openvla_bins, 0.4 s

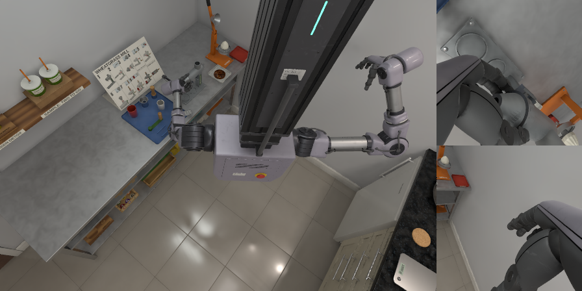R 622 -294 1105, -6 46 88, 2 -89 46, 96, tips 15 -12 123, 26 105 124, 5 106 125, -16 106 122, -40 102 103. L -201 -438 1687, 61 -69 40, 17 -38 -91, 50, tips 18 -16 125, 24 -81 125, 5 -81 125, -13 -73 122, -34 -74 109. Base. Camera 1475, 7 -46 -88

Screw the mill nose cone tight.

128 128 128 128 128 128 255 128 128 128 128 128 128 128 128 128 128 128 128 128 128 128 128 128 128 128 128 128 103 126 168 144 130 102 134 128 112 132 128 127 128 128 127 128 128 128 128
